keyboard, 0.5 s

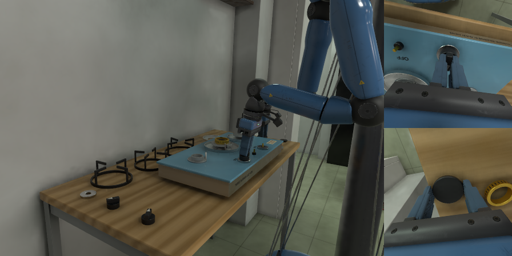R 425 377 1545, 0 100 1, -55 1 -84, 58. L 195 286 927, -12 99 8, -55 0 -83, 11. Base. Camera 394, 0 22 98, 100 -2 0

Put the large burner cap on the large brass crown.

R> x10 L> f1 z11
